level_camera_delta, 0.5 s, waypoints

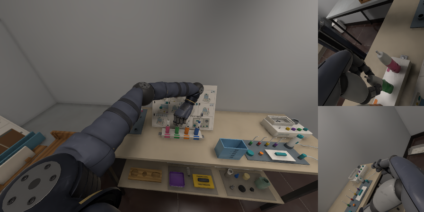R 550 276 -127, -14 21 97, 99 -3 15, 96, tips 15 -12 123, 21 106 124, 4 106 125, -13 107 122, -28 104 102. L 114 456 454, -3 100 -2, 70 3 71, 7, tips 21 -31 124, 15 -62 125, 6 -45 62, -10 -43 56, -22 -42 51. Base. Head 36 36. Camera 565, 0 59 81, 100 0 0

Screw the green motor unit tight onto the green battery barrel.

R500500500 L500500500500500500513t497509500i500490500m500501505r500502503l500501503 B500500500 E500500
